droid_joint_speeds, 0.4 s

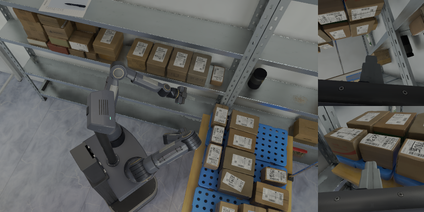R joints 2 62 12 122 29 -86 156, 541 -177 930, 89 -30 -33, -34 -94 -6, 0. L joints -1 35 25 100 59 -8 -116, 611 -17 1136, 72 -51 -48, 69 63 36, 0. Torso joints 575. Base. Camera -111 -553 2583, 31 38 -87, 80 -60 2

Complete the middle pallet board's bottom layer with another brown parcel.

[0.00, 0.00, 0.00, 0.00, 0.00, 0.00, 0.00, 1.00, -0.40, -0.75, -0.40, 0.33, 0.62, -0.28, -0.14, 1.00, -0.001, 0.000, 0.000, 0.000]
